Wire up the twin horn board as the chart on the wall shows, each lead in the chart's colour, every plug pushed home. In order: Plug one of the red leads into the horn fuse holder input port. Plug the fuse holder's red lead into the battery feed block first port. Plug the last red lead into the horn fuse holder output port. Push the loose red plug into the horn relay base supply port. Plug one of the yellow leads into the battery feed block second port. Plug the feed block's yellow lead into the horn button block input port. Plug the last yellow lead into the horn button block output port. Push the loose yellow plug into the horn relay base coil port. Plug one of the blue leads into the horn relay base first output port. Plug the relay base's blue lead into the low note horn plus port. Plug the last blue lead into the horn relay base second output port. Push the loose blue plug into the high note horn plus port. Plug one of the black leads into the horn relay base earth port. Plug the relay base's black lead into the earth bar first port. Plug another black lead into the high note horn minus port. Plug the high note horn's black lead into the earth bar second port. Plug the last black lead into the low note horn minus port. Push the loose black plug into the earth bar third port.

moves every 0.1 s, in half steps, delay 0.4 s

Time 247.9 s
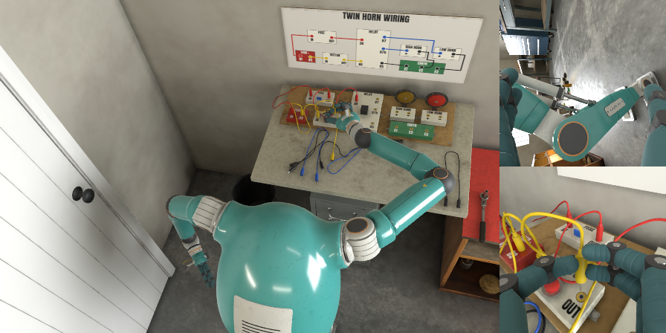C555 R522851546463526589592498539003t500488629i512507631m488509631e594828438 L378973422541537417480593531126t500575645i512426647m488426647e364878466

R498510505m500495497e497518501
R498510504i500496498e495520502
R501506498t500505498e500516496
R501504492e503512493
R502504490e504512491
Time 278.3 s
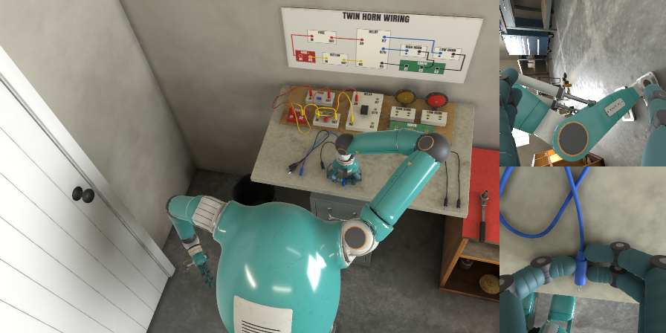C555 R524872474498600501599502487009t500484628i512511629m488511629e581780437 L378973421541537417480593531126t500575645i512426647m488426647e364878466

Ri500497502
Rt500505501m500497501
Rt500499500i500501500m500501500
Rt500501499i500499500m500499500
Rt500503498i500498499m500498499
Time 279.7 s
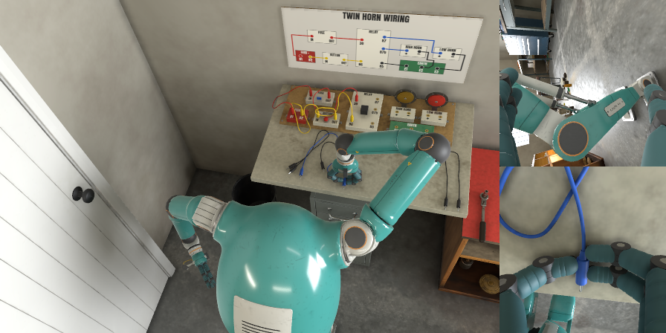C555 R524872474498600501599502487006t500487628i512511629m488511629e581780437 L378973422541537417480593531126t500575645i512426647m488426647e364878466

R500488500
hold
hold
R498472504498498499500t500505498i500496499m500496499
R494444508496492498500t500509495i500493497m500493497e501494494
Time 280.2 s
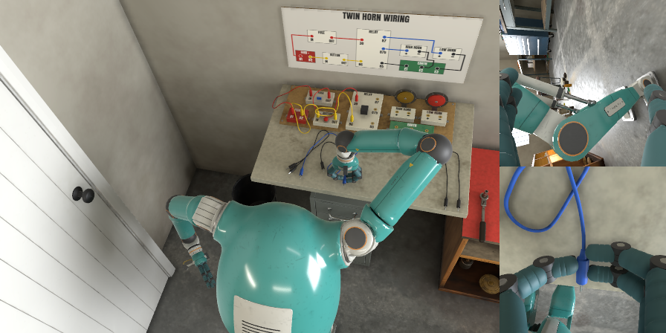C555 R524868474498600501599502487006t500487629i512511630m488511630e581779434 L378973422541537417480593531126t500575645i512426647m488426647e364878466

R492436514494468493500t500513492i500490494m500489494
R491444516492444488500t500513492i500489494m500489494
R487446519494434484500m500489494
R486448518496432483500
R486448518500430485500
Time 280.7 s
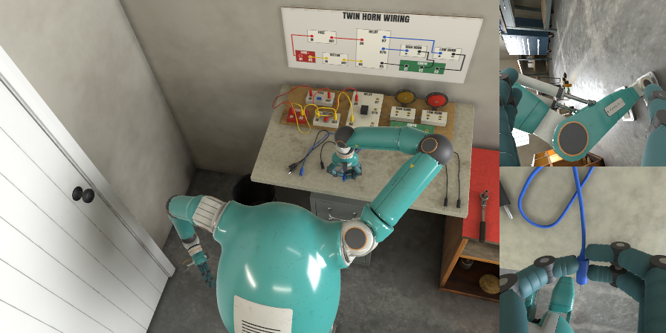C555 R523860475499600499600501493005t500488629i512510630m488511630e581777434 L378973422541537417480593531126t500575645i512426647m488426647e364878466

R487448519504428486500e485498515
R489448521508430486500e490498509
R489450521512434488500e495490496
R489452519515436491500
R490450518518436493500e516506489
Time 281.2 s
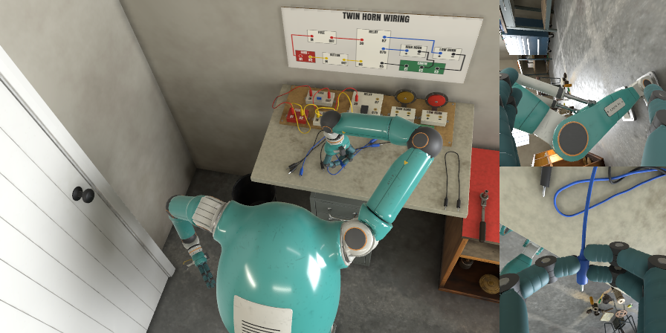C555 R520845480514599501585487552004t500489629i512509630m488510630e574774439 L378973422541537417480593531126t500575645i512426647m488426647e364878466

R491448520522438494500
R490446522523440497500
R490446522526442501500
R490448522530446502500
R492448523531452505500
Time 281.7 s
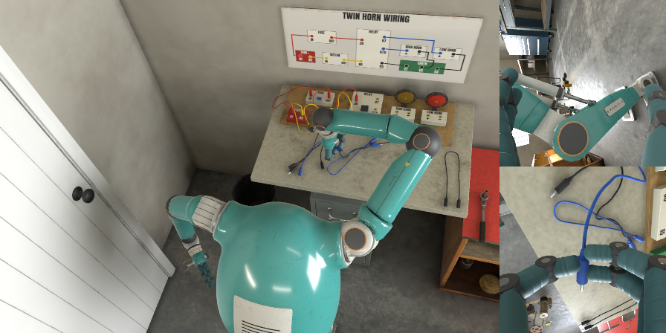C555 R518832485516596525538471588004t500489629i512509630m488510630e576774437 L378973422541537417480593531126t500575645i512426647m488426647e364878466

R493446525534458508500
R492442527539464511500
R492438527542470514500e535518454
R494436528542482519500
R497438527543494521500
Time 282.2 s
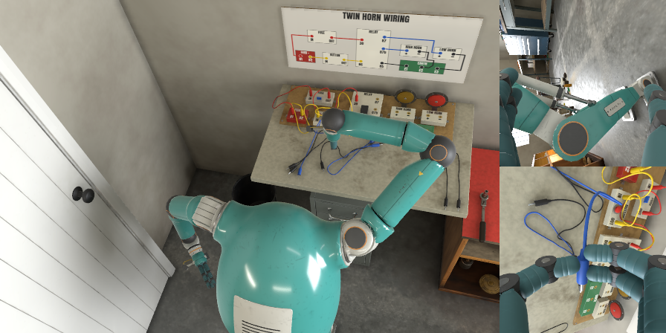C555 R515817492495585553495447585004t500489629i512509630m488510630e585777428 L378973422541537417480593531126t500575645i512426647m488426647e364878466

R495442526542508523500
R495444526541518527500
R496446524538528528500
R499446522534532526500
R503436523526526520500e481482518
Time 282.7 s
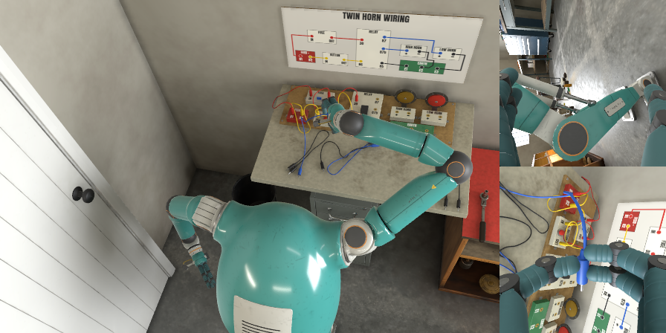C555 R513799500474556578492418557004t500489629i512509630m488510630e592782419 L378973422541537417480593531126t500575645i512426647m488426647e364878466

R511426525515516511500
R519418521
R528414517502502501500
R532410507
R532414501
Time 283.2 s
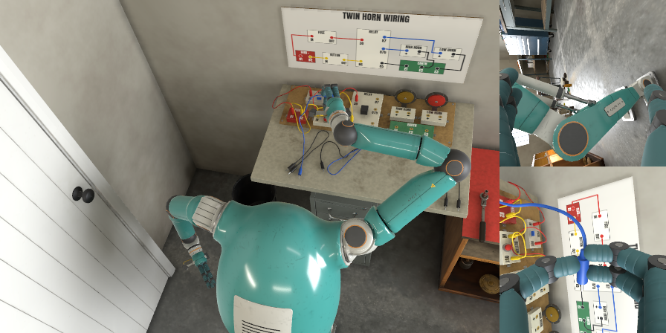C555 R513783507485527595521407529004t500489629i512509630m488510630e589779422 L378973422541537417480593531126t500575645i512426647m488426647e364878466

R525420498e493490501
R517430496
R509444500
R503456499e488492512
R501474498
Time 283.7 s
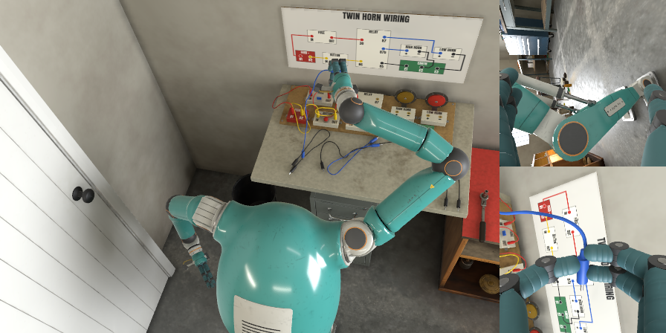C555 R520760510487525596522406528004t500489629i512509630m488510630e588776420 L378973422541537417480593531126t500575645i512426647m488426647e364878466

hold
hold
hold
hold
hold
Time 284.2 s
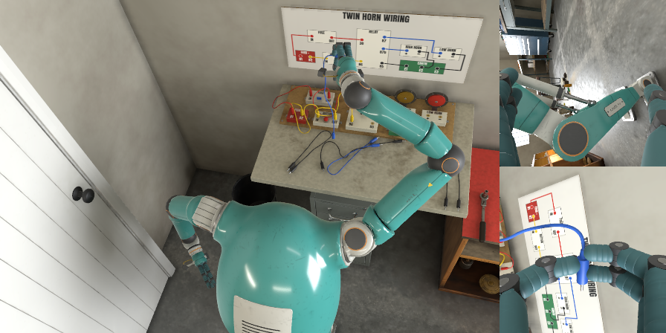C555 R522748509487525596522406528004t500489629i512509630m488510630e585774422 L378973422541537417480593531126t500575645i512426647m488426647e364878466

hold
hold
hold
hold
hold
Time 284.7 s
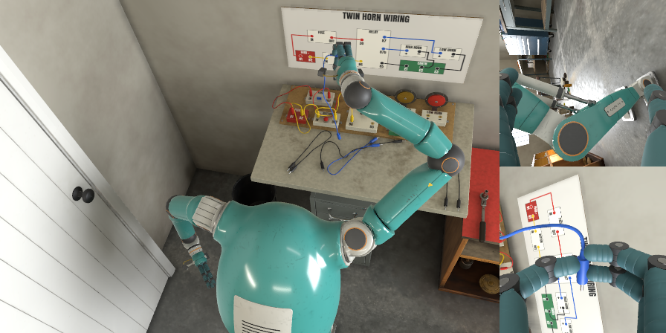C555 R522748509487525596522406527004t500489629i512509630m488510630e585774422 L378973422541537417480593531126t500575645i512426647m488426647e364878466

hold
hold
hold
hold
hold
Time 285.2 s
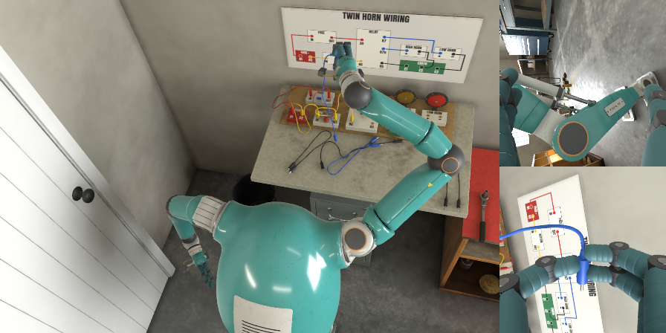C555 R522748509487525596522406527004t500489629i512509630m488510630e585774422 L378973422541537417480593531126t500575645i512426647m488426647e364878466

hold
hold
hold
hold
hold
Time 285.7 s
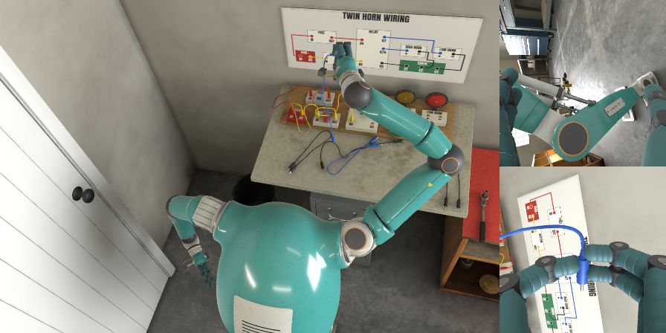C555 R522748509487525596522406527004t500489629i512509630m488510630e585774422 L378973422541537417480593531126t500575645i512426647m488426647e364878466

hold
hold
hold
hold
hold
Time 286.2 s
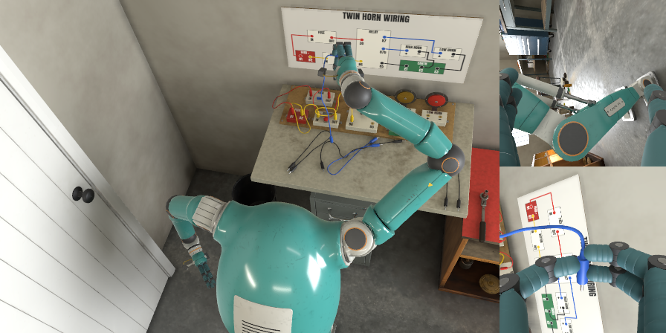C555 R522748509487525596522406527004t500489629i512509630m488510630e585774422 L378973422541537417480593531126t500575645i512426647m488426647e364878466

hold
hold
hold
hold
hold
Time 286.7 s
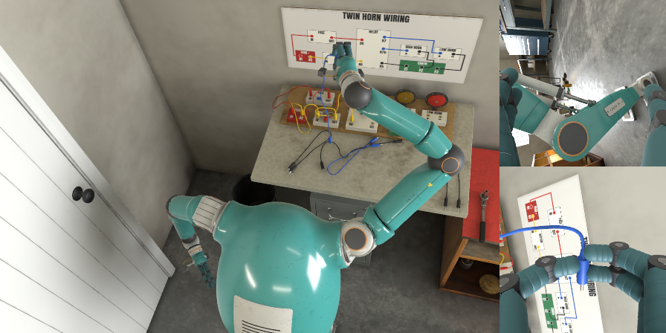C555 R522748509487525596522406527004t500489629i512509630m488510630e585774422 L378973422541537417480593531126t500575645i512426647m488426647e364878466

hold
hold
hold
hold
R522500470499500502500
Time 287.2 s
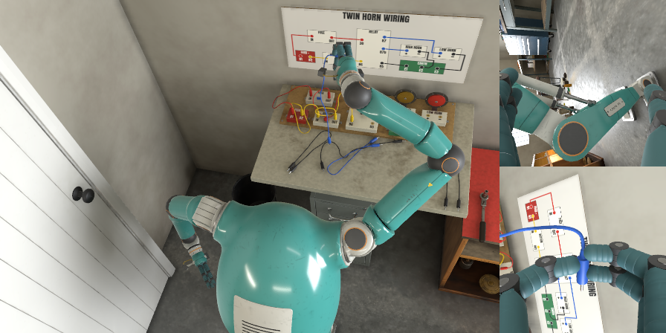C555 R522748509487525596522406527004t500489629i512509630m488510630e585774422 L378973422541537417480593531126t500575645i512426647m488426647e364878466

R544502439498500504500t500511493i500491495m500490495
R564510419495502511500t500509495i500492497m500491496
R570526420492504518500t500508495i500493497m500492496
R566558450490508522500t500508496i500494497m500492497
R556590487488512523500m500493497
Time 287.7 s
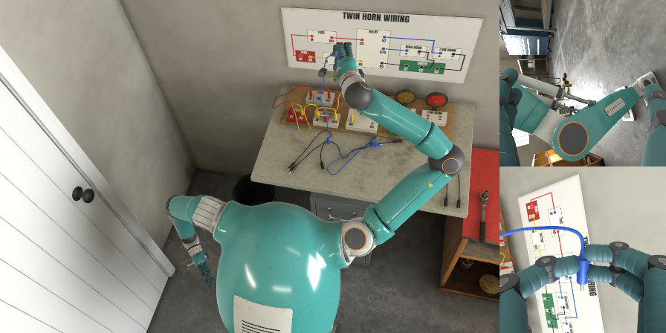C555 R525748505487525596523407528004t500489629i512509630m488510630e589776417 L378973422541537417480593531126t500575645i512426647m488426647e364878466

R543606526489518521500t500507496i500494497
R532604551490520518500e510520493
R525598568493520512500
R526592575495520507500
R524588580497518503500
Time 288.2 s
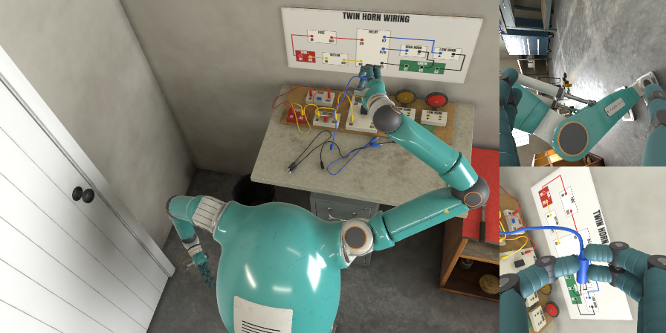C555 R541763493489530595541415532004t500489629i512509630m488510631e599787400 L378973422541537417480593531126t500575645i512426647m488426647e364878466

R524582585497516501500
R525582587497514497500t500507496i500495497
R525582587499512493500
R525582587500508491500e490524557
R528582586500504491500e490528552
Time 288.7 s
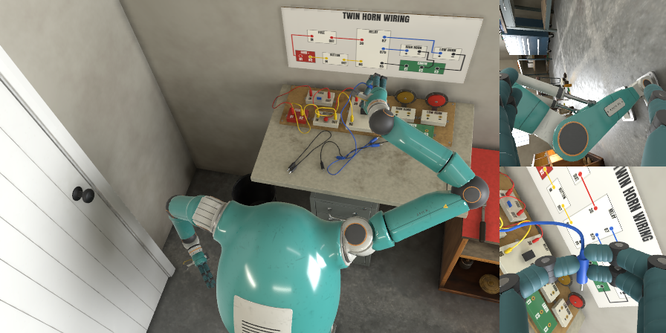C555 R549788512503535594553420528004t500489629i512509630m488510631e599791410 L378973422541537417480593531126t500575645i512426647m488426647e364878466

R528580585500498489500e489532550
R529582583501494487500
R531584579501492487500
R532588577501490492500
R531586575504496517500
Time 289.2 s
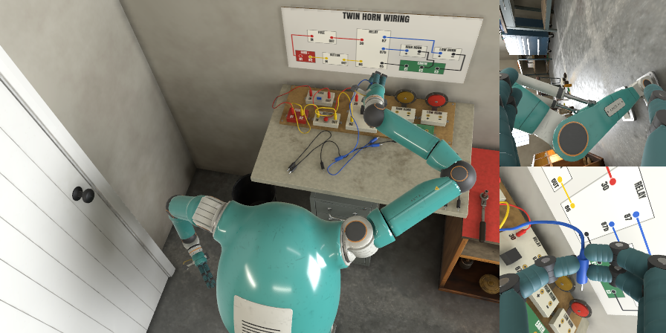C555 R556810536512536593550417525004t500489629i512510630m488510631e596799426 L378973422541537417480593531126t500575645i512426647m488426647e364878466

R526578564505504544500
R520562548506512562500
R515550535504516570500
R510544526504516571500e495546511
R510540522502518571500
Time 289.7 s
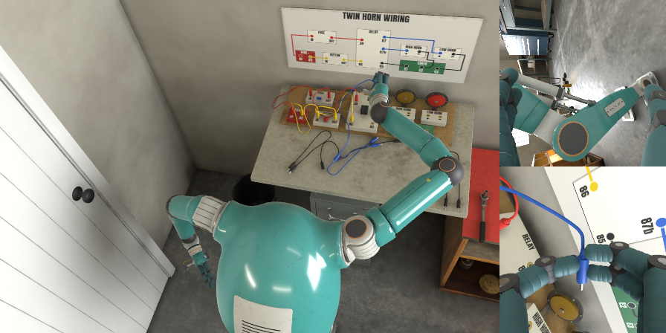C555 R564833557507534594551418526004t500489629i512510630m488510631e594812436 L378973422541537417480593531126t500575645i512426647m488426647e364878466

R508536517501520568500
R503534512499520561500
R502524510501518548500
R499516506500514535500
R501510503501508518500
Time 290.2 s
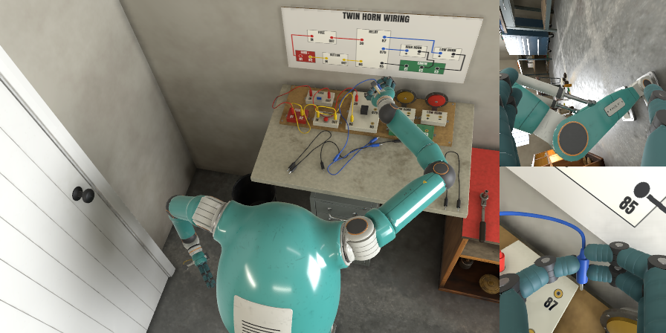C555 R567846566499534594593465514004t500489629i512510630m488510631e592825440 L378973422541537417480593531126t500575645i512426647m488426647e364878466

hold
hold
hold
hold
R497510497t500506497i500495498m500494497
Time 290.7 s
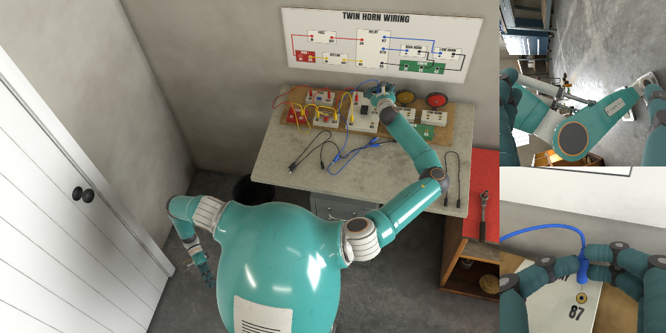C555 R568851567499533594600498502004t500489629i512510630m488510631e591832441 L378973422541537417480593531126t500575645i512426647m488426647e364878466

R496520494498500499500t500505497i500496498m500495497
R497520497
R499514502m500495498
R500512504
R499510502
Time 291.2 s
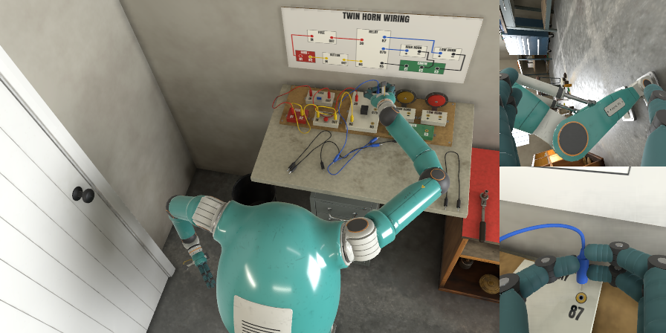C555 R567852567499533594600497502004t500488630i512510631m488510631e591833440 L378973422541537417480593531126t500575645i512426647m488426647e364878466

R499508497
R497504492t500504498
R499504488i500497499m500495497
R499504487
R499506487
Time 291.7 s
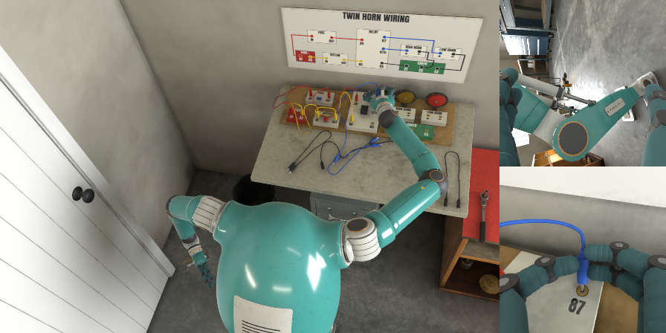C555 R567855567499534594600497502004t500488629i512509630m488511632e591835440 L378973422541537417480593531126t500575645i512426647m488426647e364878466

R499506487
R501508487
R500508489
hold
hold
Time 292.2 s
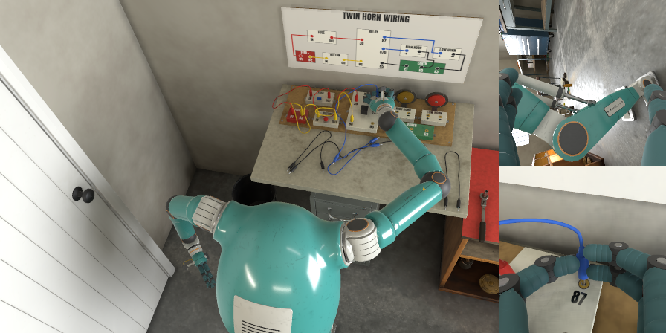C555 R567855564499534594600497502005t500488630i512509630m488511632e592835438 L378973422541537417480593531126t500575645i512426647m488426647e364878466

R499508497
hold
hold
R503512499498500505500t500506496i500496498m500495497
R503518499498500510500t500511493i500493496m500491495
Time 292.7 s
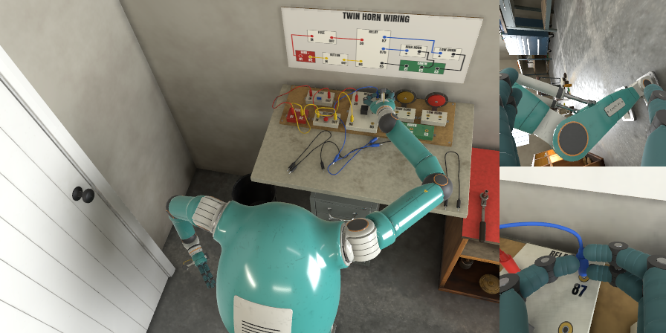C555 R567855563499534594600497502004t500488630i512509630m488511632e593835437 L378973421541537417480593531126t500575645i512426647m488426647e364878466

R503524499498500510500t500516489i500489494m500487492
R501524498t500516488i500488493
R501528498496500500500t500516488m500486492
R500532500494500499500
R500538500
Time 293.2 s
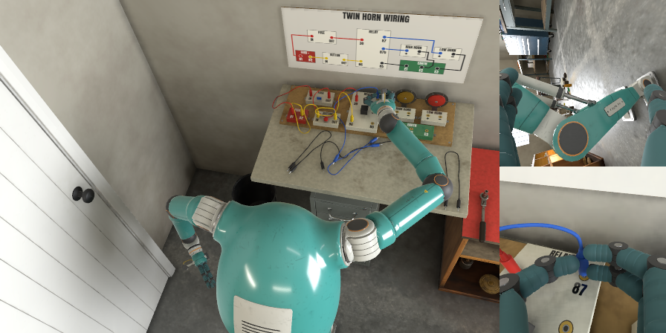C555 R567856563498534594600501502004t500488630i512509630m488511631e593836436 L378973422541537417480593531126t500575645i512426647m488426647e364878466

R501540498493500501500
R500536500
R498532499
R498520499497500501500
R500508500500500500500
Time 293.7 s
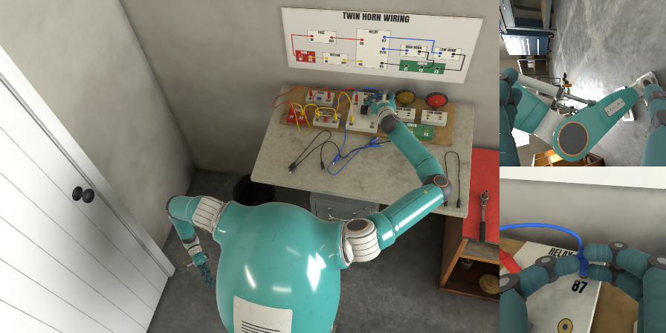C555 R567857563497534594600502502004t500489630i512509630m488511632e593836437 L378973421541537417480593531126t500575645i512426647m488426647e364878466

R498504499
hold
hold
Rt500508495i500493497m500492496
Rt500500499i500499500m500499500
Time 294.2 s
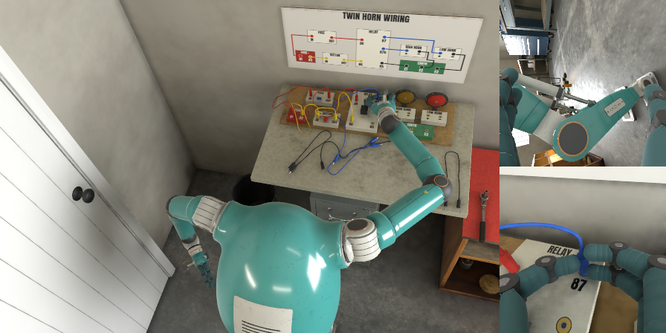C555 R567857563497534594600502503004t500489630i512509630m488511632e593837436 L378973422541537417480593531126t500575645i512426647m488426647e364878466

Rt500498500i500501500m500502500
Rt500497500i500503500m500503500
R500504500t500496500i500505500m500505500
Rt500494500i500508500m500507499
Ri500508501m500505499
Ri500508501m500502499
Ri500502501
hold
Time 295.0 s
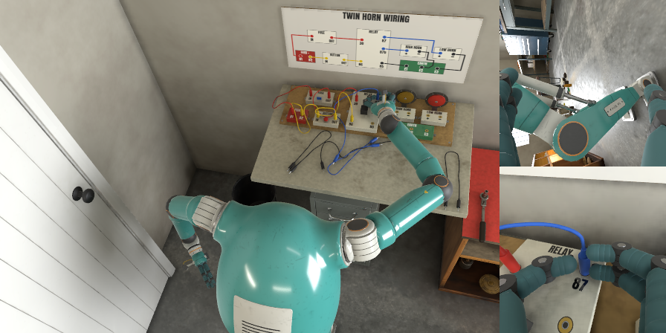C555 R567857563497534594600502503013t500484630i512513629m488516632e593837436 L378973422541537417480593531126t500575645i512426647m488426647e364878466

Ri500498500
hold
Rt500500499
hold
R499496497
R501488494e506486496
R500478485
R502468477
R497462466495502507500
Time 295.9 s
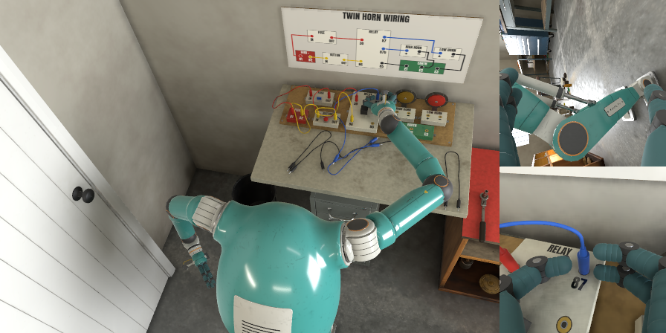C555 R567858563497535594600502502019t500481629i512518631m488518631e593836436 L378973422541537417480593531126t500575645i512426647m488426647e364878466

R492462453488504517500t500500501
R482464442480506526500
R470472434469506535500
R460480428461506535500
R452488426456504526500
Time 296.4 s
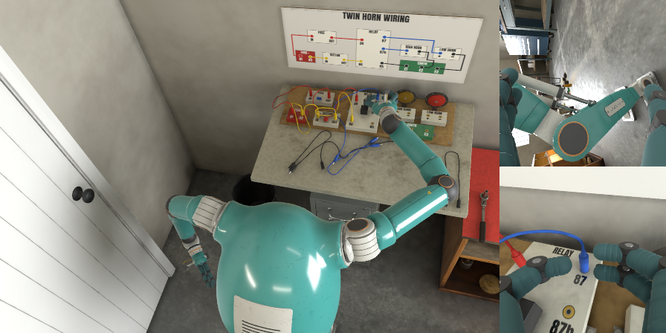C555 R567851556497537593600506501019t500481629i512518631m488518631e597830431 L378973422541537417480593531126t500575645i512426647m488426647e364878466

R444496423453502518500e497456503
R437504424449502511500
R436510428451504502500
R432514431450506493500
R433520433452510490500
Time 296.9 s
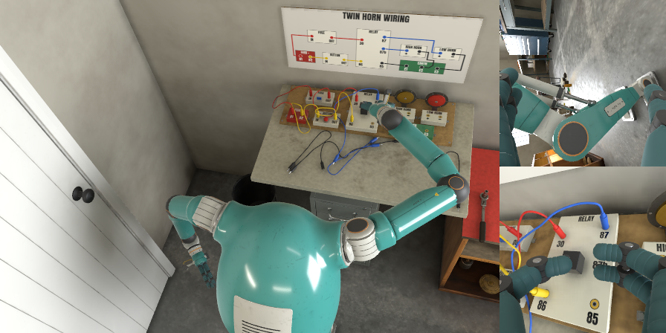C555 R557845537488562577595530490019t500481630i512518631m488518631e600818427 L378973422541537417480593531126t500575645i512426647m488426647e364878466

R432524437454512486500
R435528445454516486500
R437530450455518487500
R441534455458520486500e439490565
R447536457460524487500
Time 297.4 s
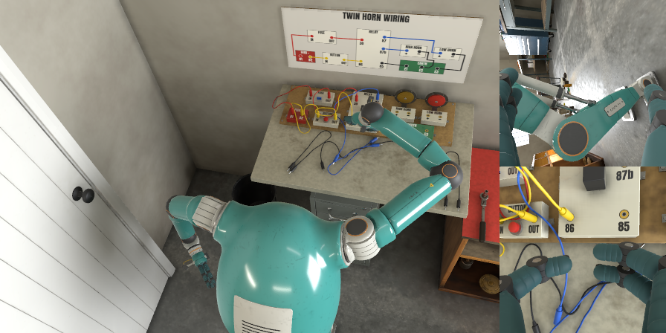C555 R539850517494590544594520472019t500481630i512518631m488518631e592812439 L378973422541537417480593531126t500575645i512426647m488426647e364878466

R454538465463524490500
R465538476470518493500e456498535
R480528487482512496500e475490517
Re491492505
R498504499
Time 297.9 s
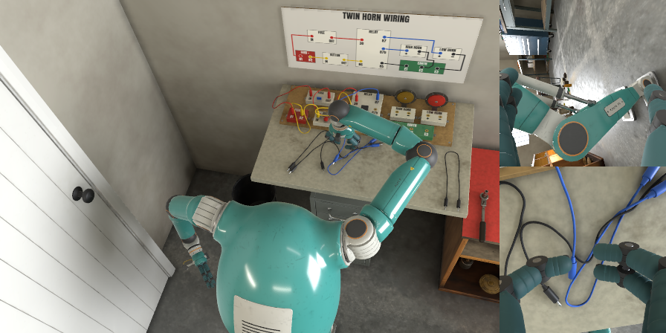C555 R524859503510599505588494452019t500481630i512518631m488518631e576811456 L378973422541537417480593531126t500575645i512426647m488426647e364878466

hold
hold
hold
R500518500499504502500
R497534501497510501500
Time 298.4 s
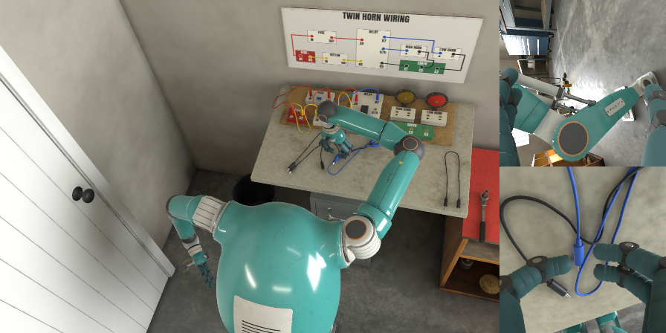C555 R520864500512599493584486447019t500481630i512518631m488518631e573810458 L378973422541537417480593531126t500575645i512426647m488426647e364878466

R497538501
R497526501
R500518500
R500512500
R500508500
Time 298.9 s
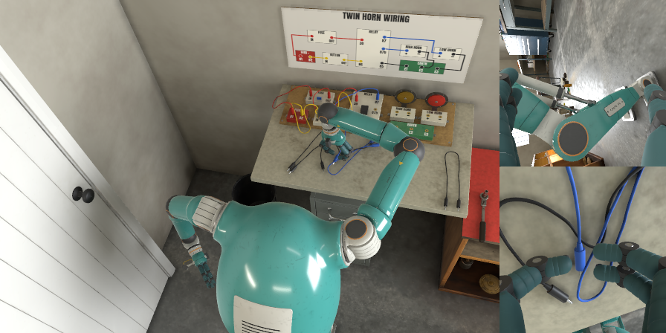C555 R520868500511599492582486444019t500481630i512518631m488518631e572813459 L378973422541537417480593531126t500575645i512426647m488426647e364878466

hold
R503506499
hold
hold
Rt500504501i500495500m500495500
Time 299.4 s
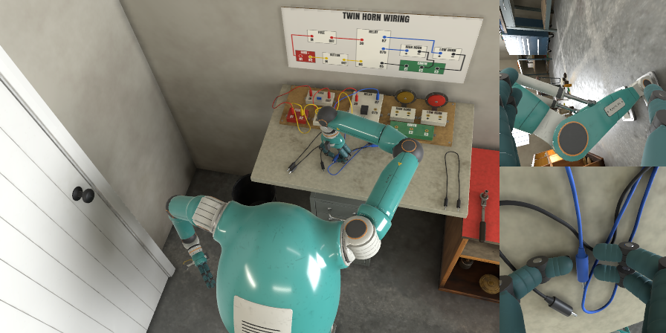C555 R520871501511599492581486444019t500482629i512518630m488518631e572814459 L378973422541537417480593531126t500575645i512426647m488426647e364878466

hold
Ri500495500m500495500
R501506498t500502501i500495500m500495500
Rt500502501i500495500m500495500
R500506500t500503501m500494500
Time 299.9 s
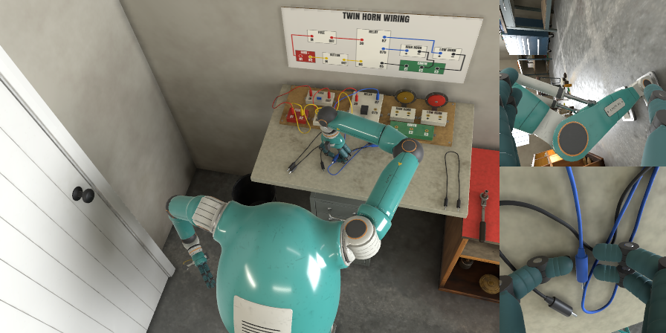C555 R520871501511599492582486444014t500484629i512516630m488516631e573814459 L378973422541537417480593531126t500575645i512426647m488426647e364878466

Rt500498500i500495500m500494499
Rt500499500i500499500m500498499
Rt500502499i500497499m500496498
Rt500504499
hold
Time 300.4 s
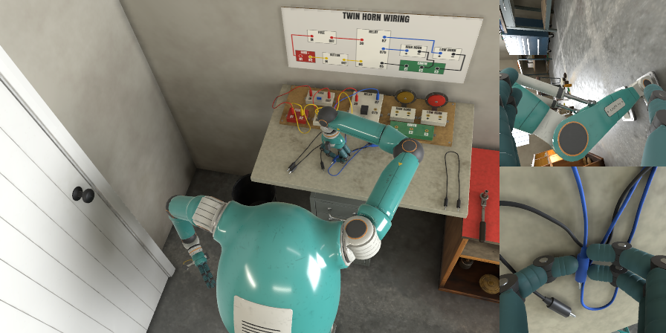C555 R520871500511599492581486444007t500487629i512511631m488511632e573814459 L378973422541537417480593531126t500575645i512426647m488426647e364878466

hold
Ri500497499
Rm500496498
R495506502501500503500
R488506508503500503500
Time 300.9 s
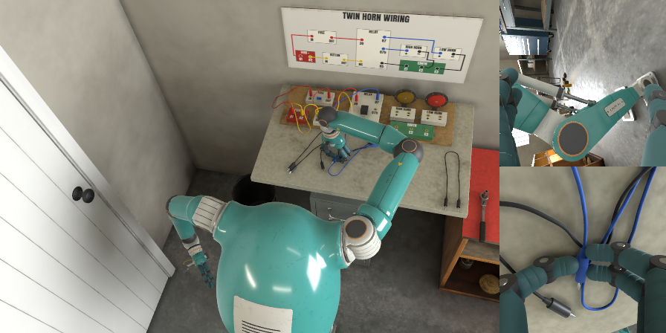C555 R520871500511599492581486444006t500488629i512511630m488510631e573814459 L378973422541537417480593531126t500575645i512426647m488426647e364878466

R482504512505500509500
R478506515510500513500
R481508513511500516500
R481508513509500515500
R484510512506500511500
hold
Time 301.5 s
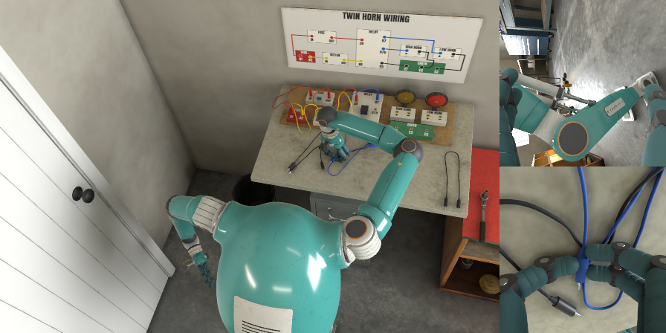C555 R518871502507600495582491443006t500488629i512511630m488510631e573815459 L378973422541537417480593531126t500575645i512426647m488426647e364878466

R495506502
R497498501
R497488501
R497476501
R500474500
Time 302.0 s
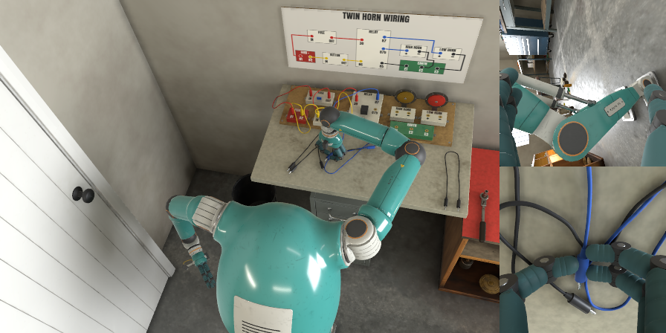C555 R514871504499600501582501443006t500488629i512511630m488510630e574816458 L378973421541537417480593531126t500575645i512426647m488426647e364878466

R500484500
hold
hold
hold
R500460500
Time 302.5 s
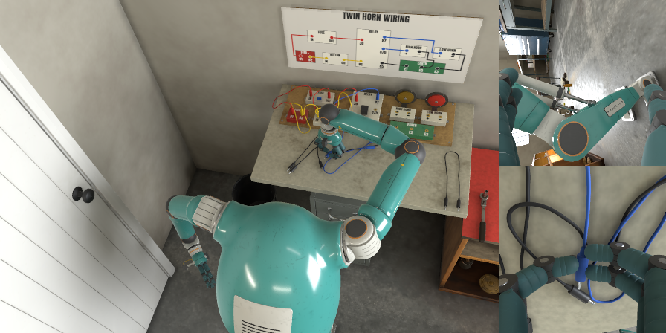C555 R514867504498600501582502443005t500487629i512510630m488510631e574814458 L378973422541537417480593531126t500575645i512426647m488426647e364878466

R500418500502500501500t500505497i500496498m500495497
R502388501504496500500t500506497m500494497
R503378499507490499500i500495498
R506374501516482498500e496434485
R510374502524474495500e502434477
